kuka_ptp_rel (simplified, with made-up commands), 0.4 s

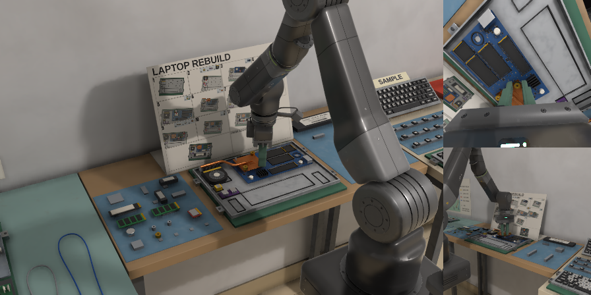R joints -8 43 93 0 43 130, 536 5 41, 1 0 -100, -85 52 -1, 19. Torso joints 433. Base. Camera -507 653 835, 76 -38 -52, -45 -89 -1

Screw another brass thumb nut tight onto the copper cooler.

PTP_REL {A1 0.02, A2 -0.02, A3 -0.01, A4 0.28, A5 -0.08, A6 -51.18}
